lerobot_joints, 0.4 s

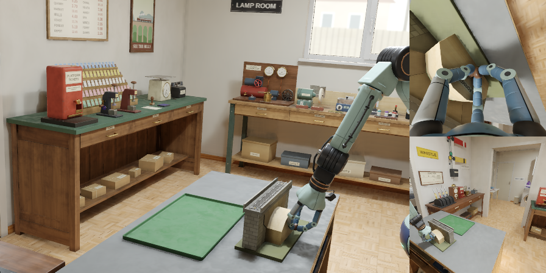R joints -35 32 117 -53 21 -27, 433 241 55, 33 -6 -94, -33 93 -17, 12, tips 0 -15 146, 10 5 144, -15 8 146. Torso joints 310. Base. Camera 307 1547 615, 32 -92 -22, -94 -34 6
{"j1.pos": -35.2, "j2.pos": 31.5, "j3.pos": 116.9, "j4.pos": -53.1, "j5.pos": 20.9, "j6.pos": -27.1, "grip.pos": 9, "thumb_x.pos": 0.0, "thumb_y.pos": -14.7, "thumb_z.pos": 145.8, "index_x.pos": 9.7, "index_y.pos": 5.2, "index_z.pos": 144.2, "middle_x.pos": -14.5, "middle_y.pos": 8.2, "middle_z.pos": 145.7, "t1.pos": 310.4, "forward.pos": 0.0, "left.pos": 0.0, "turn_left.pos": 0.0}

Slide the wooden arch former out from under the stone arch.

{"j1.pos": -35.7, "j2.pos": 31.4, "j3.pos": 117.5, "j4.pos": -53.5, "j5.pos": 20.9, "j6.pos": -26.1, "grip.pos": 0, "thumb_x.pos": 0.0, "thumb_y.pos": -4.1, "thumb_z.pos": 140.7, "index_x.pos": -0.3, "index_y.pos": -1.1, "index_z.pos": 138.3, "middle_x.pos": -1.8, "middle_y.pos": 1.0, "middle_z.pos": 138.6, "t1.pos": 310.4, "forward.pos": -0.1, "left.pos": -0.2, "turn_left.pos": 0.0}
